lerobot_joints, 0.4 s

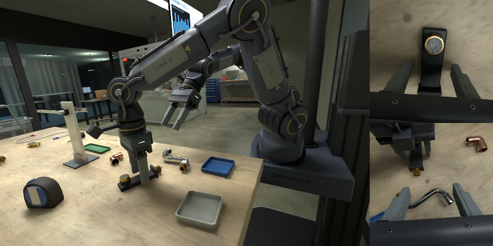R joints -52 61 24 64 -40 40 18, 366 395 126, 26 59 -76, 92 -40 0, 65. L joints 47 21 9 85 -21 63 35, 383 537 24, 0 0 -100, 91 -41 0, 60. Torso joints 420. Camera 46 824 267, 51 -82 -26, -86 -51 -8
{"right_j1.pos": -51.6, "right_j2.pos": 61.0, "right_j3.pos": 23.8, "right_j4.pos": 63.7, "right_j5.pos": -40.4, "right_j6.pos": 40.1, "right_j7.pos": 18.0, "right_grip.pos": 59, "left_j1.pos": 46.6, "left_j2.pos": 20.7, "left_j3.pos": 8.9, "left_j4.pos": 84.7, "left_j5.pos": -21.0, "left_j6.pos": 63.5, "left_j7.pos": 35.1, "left_grip.pos": 54, "t1.pos": 420.0}

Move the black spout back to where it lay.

{"right_j1.pos": -51.6, "right_j2.pos": 61.0, "right_j3.pos": 23.8, "right_j4.pos": 63.7, "right_j5.pos": -40.5, "right_j6.pos": 40.1, "right_j7.pos": 18.0, "right_grip.pos": 59, "left_j1.pos": 46.6, "left_j2.pos": 21.3, "left_j3.pos": 8.5, "left_j4.pos": 85.8, "left_j5.pos": -21.3, "left_j6.pos": 61.4, "left_j7.pos": 35.8, "left_grip.pos": 54, "t1.pos": 420.1}
